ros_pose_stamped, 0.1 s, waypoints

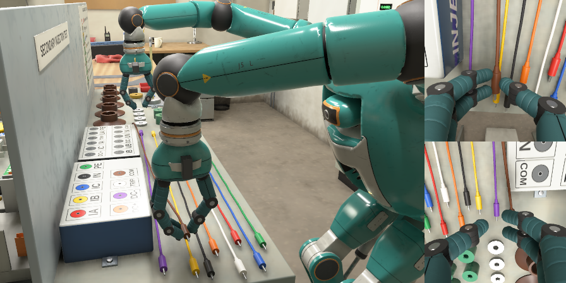R 619 -317 904, -3 1 -100, 100 1 -3, 16, tips 0 -17 145, 12 16 147, -12 16 147. L 585 283 852, -2 0 -100, -100 -4 2, 7, tips 0 13 146, 12 -11 146, -12 -11 146. Base. Camera 667 805 1189, -22 -91 -34, -97 23 1
right_pose: {position: {x: 0.6194, y: -0.3174, z: 0.9042}, orientation: {x: -0.705, y: -0.709, z: 0.009, w: 0.014}}
right_gripper: {position: 0.0157}
right_thumb: {thumb_x: 0.0000, thumb_y: -0.0169, thumb_z: 0.1452}
right_index: {index_x: 0.0115, index_y: 0.0159, index_z: 0.1466}
right_middle: {middle_x: -0.0115, middle_y: 0.0159, middle_z: 0.1466}
left_pose: {position: {x: 0.5851, y: 0.2832, z: 0.8524}, orientation: {x: 0.722, y: -0.691, z: -0.006, w: 0.006}}
left_gripper: {position: 0.0072}
left_thumb: {thumb_x: 0.0000, thumb_y: 0.0133, thumb_z: 0.1457}
left_index: {index_x: 0.0115, index_y: -0.0111, index_z: 0.1462}
left_middle: {middle_x: -0.0115, middle_y: -0.0110, middle_z: 0.1461}
base: {forward: 0.0000, left: 0.0000, turn_left: 0.000}

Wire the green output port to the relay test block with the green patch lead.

right_pose: {position: {x: 0.6390, y: -0.3179, z: 0.8802}, orientation: {x: -0.701, y: -0.713, z: 0.008, w: 0.007}}
right_gripper: {position: 0.0162}
right_thumb: {thumb_x: 0.0000, thumb_y: -0.0176, thumb_z: 0.1450}
right_index: {index_x: 0.0115, index_y: 0.0167, index_z: 0.1465}
right_middle: {middle_x: -0.0115, middle_y: 0.0167, middle_z: 0.1465}
left_pose: {position: {x: 0.5850, y: 0.2832, z: 0.8522}, orientation: {x: 0.722, y: -0.691, z: -0.006, w: 0.006}}
left_gripper: {position: 0.0000}
left_thumb: {thumb_x: 0.0000, thumb_y: 0.0099, thumb_z: 0.1450}
left_index: {index_x: 0.0115, index_y: -0.0079, index_z: 0.1451}
left_middle: {middle_x: -0.0115, middle_y: -0.0076, middle_z: 0.1450}
base: {forward: 0.0002, left: 0.0000, turn_left: 0.000}
